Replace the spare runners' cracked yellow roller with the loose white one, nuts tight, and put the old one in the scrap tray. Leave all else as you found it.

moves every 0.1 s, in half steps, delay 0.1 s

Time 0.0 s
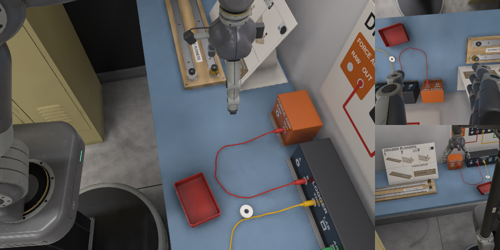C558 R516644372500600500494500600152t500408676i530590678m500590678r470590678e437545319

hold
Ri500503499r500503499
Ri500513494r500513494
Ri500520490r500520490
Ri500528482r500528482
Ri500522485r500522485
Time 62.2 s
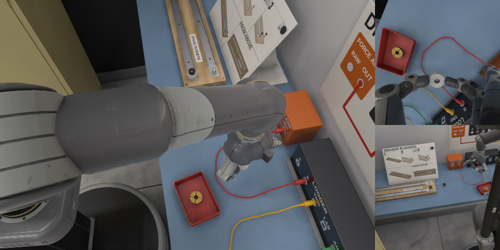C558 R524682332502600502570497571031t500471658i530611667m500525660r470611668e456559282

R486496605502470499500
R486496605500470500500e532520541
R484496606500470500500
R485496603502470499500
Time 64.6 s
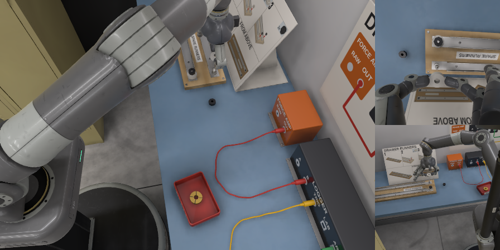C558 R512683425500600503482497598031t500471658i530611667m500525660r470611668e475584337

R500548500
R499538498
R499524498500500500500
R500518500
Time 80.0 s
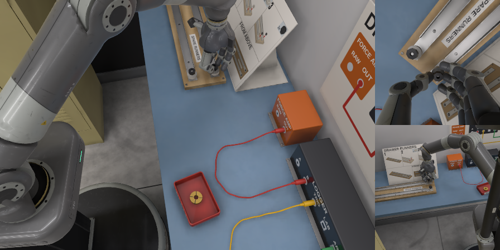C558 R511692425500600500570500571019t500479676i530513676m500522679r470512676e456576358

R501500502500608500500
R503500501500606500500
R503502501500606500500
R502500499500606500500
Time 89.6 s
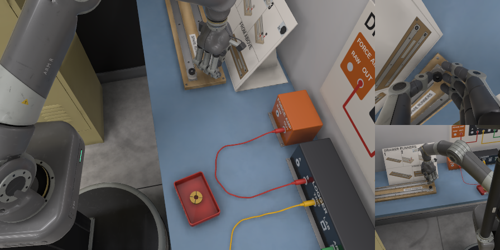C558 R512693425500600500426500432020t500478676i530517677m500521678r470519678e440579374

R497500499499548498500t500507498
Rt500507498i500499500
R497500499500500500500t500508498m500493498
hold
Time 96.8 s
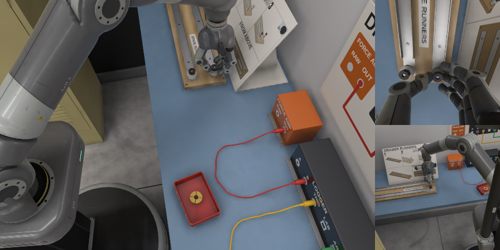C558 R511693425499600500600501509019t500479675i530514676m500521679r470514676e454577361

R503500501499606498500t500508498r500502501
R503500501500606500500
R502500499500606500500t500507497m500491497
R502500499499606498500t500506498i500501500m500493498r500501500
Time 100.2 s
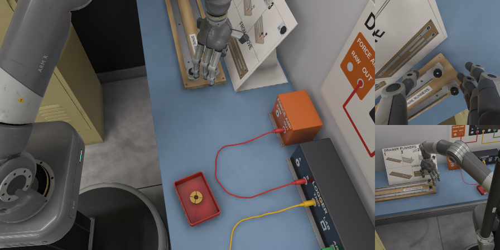C558 R512688425500600500446500416112t500434682i530589678m500569683r470586679e437578375

Rt500480494i500518489
Ri500513490r500514489
Rt500494497i500510492
R500500500500490500500t500504499m500494500
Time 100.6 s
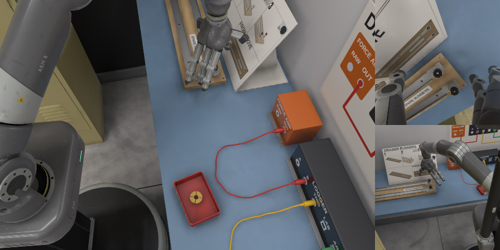C558 R512688425500600500446500416152t500409677i530620661m500590678r470623659e437578375

R500500500500464500500t500511500m500489500
R499500498500442500500t500511500m500489500
R501500497500434500500t500510499m500490499
R501500497500434500500t500508499m500490499
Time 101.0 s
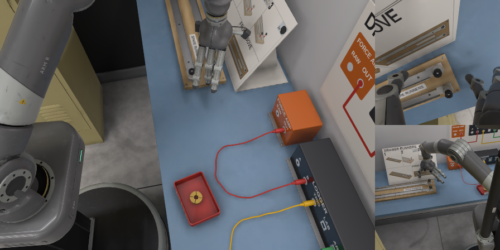C558 R512688425500600500475500403136t500419677i530624657m500578679r470625657e439577374

R500502500500434500500t500507499m500490499
R500504500500442500500t500506500m500489500
R500504500500464500500t500507500m500488500
R500504500500482500500t500507500m500487500
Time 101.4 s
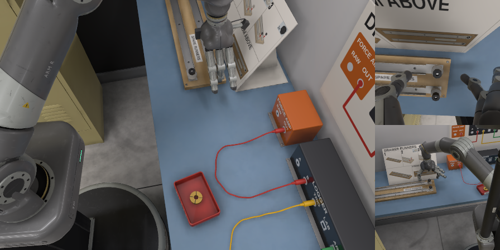C558 R512689425500600500522500402115t500427676i530624657m500565678r470625657e442576370

R499506498t500508500m500488500
R499506498t500509500m500488500
R500506500t500509500m500488500
R500506500t500509500m500488500
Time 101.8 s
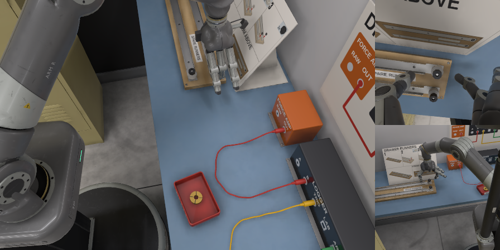C558 R512690425500600500526500404092t500435676i530624657m500551678r470625657e443576370

R502506499t500509500m500488500
R502506499t500510500m500488500
R500506500t500510500m500488500
R499506498t500511500m500489500
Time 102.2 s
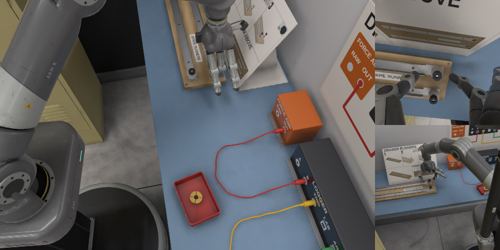C558 R512692425500600500526500403068t500445676i530624657m500536678r470625657e443577371

R499506498t500512500m500495500
R500506500t500512500m500496500
R500506500t500512500
R500504500t500512500
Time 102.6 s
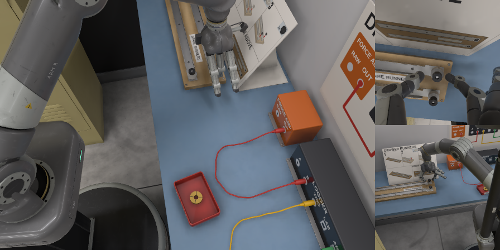C558 R512693425500600500526500403047t500458676i530624657m500529678r470625657e443577371

Rt500502499m500497499
Rt500512497i500496503m500480494r500496503
Rt500506500i500501500m500500501r500501500
Rt500504500i500501499m500504501r500501499
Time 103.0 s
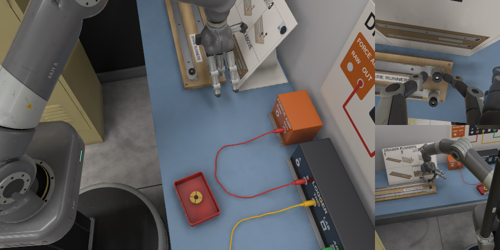C558 R512693425500600500526500403029t500468675i530622659m500520676r470623659e443578371

Rt500501501m500508502
hold
Rm500501500
hold
Rt500504500m500495500
R500500500500502500500
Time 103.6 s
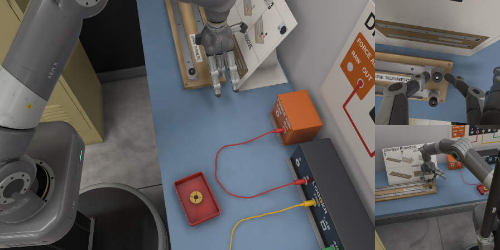C558 R512693425500600500526500403033t500470676i530624657m500527678r470625657e443578371

R498500501500504500500t500505500
Rt500504500m500495500
R499500498t500504500m500495500
Rt500504500m500499500
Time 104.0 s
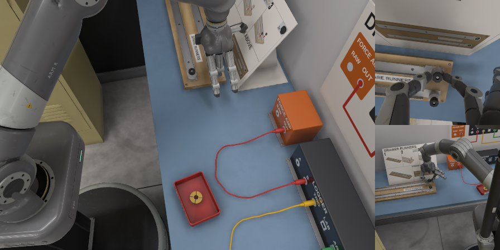C558 R512693425500600500524500403024t500475676i530624657m500522678r470625657e443578371

R500500500t500503499m500495498
Rt500517493i500495504m500474488r500495504
Rt500529486i500493506m500455474r500493506
Rt500535481i500493506m500448466r500493506
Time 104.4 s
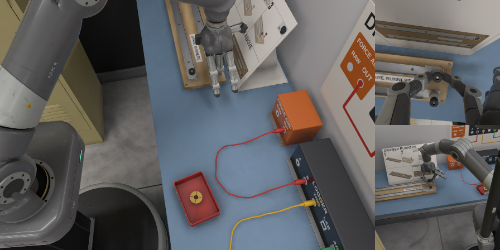C558 R512694425500600500524500403019t500477675i530624658m500520678r470624657e443578371

Ri500492506r500492506
Ri500492506r500492506
R500498500501500502500i500492506r500492506
Ri500492505r500492505
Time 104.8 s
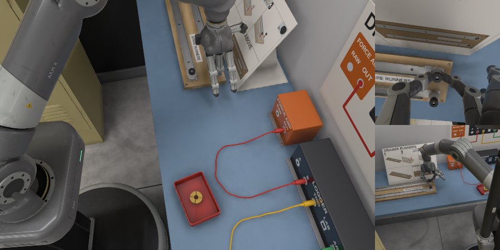C558 R512694425501600499524499403017t500478675i530614665m500519677r470614665e443578371

R500498500502510499500i500492505r500492505
R500498500502534499500i500492505r500492505
R500498500503552501500i500492505r500492505
R500498500503556501500i500493504r500492504
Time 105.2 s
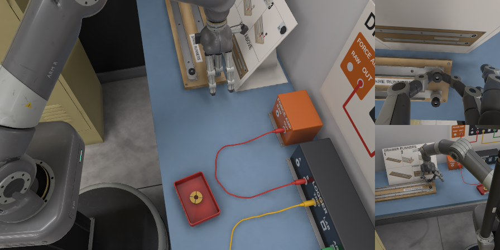C558 R512694425500600499513499401017t500478675i530605671m500519677r470605671e442578372

R500498500502554499500
R498498501502552499500
R500498500502552499500i500498500r500497501
R500498500502552499500
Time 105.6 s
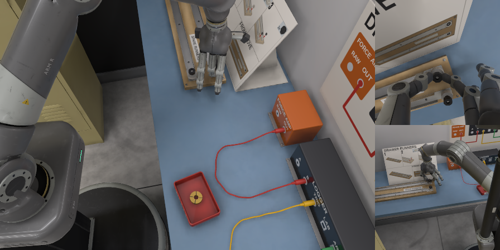C558 R512694425500600499471499404017t500478675i530598675m500519677r470597675e440579375

R500498500502552499500i500498501
R500498500502552499500
R501498497502544499500
R505498496500524500500
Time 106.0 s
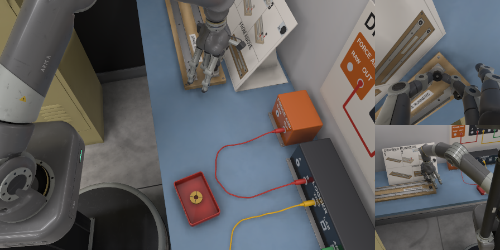C558 R511694426500600500436499423016t500479674i530596676m500518677r470595676e437581378

hold
hold
hold
hold
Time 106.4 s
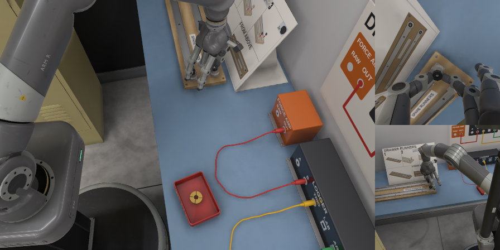C558 R511694426499600499429498430016t500479674i530596676m500518677r470595676e436582379

Rt500521491m500467484
R506496493t500504499m500494498
Rt500499500m500501500
Rt500497500m500502500
R504498494501500497500t500497500m500503500
R502494495t500494500i500505497m500507500r500505497
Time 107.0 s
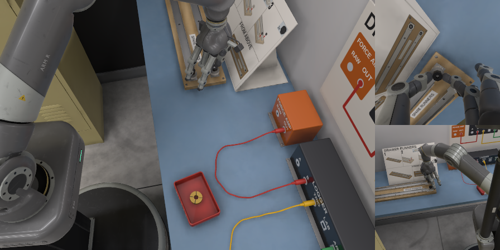C558 R511693426499600500428499430021t500476675i530596676m500521678r470595676e436582378

R499474498t500491500i500516491m500510500r500516492
R497450499i500520488m500508500r500517491
R488426498t500496500i500516490m500504500r500520487
R474412495i500514489r500514489
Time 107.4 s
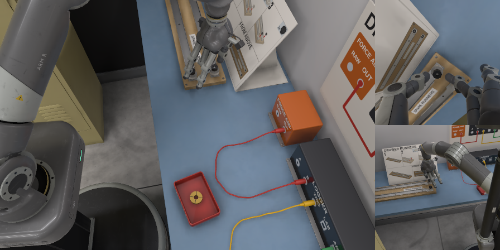C558 R511687425500600500428500430037t500469675i530609669m500530678r470608670e435578377

R456412492i500510492r500512491
R442422489t500500501
R444438490i500504497
R459456490r500501499
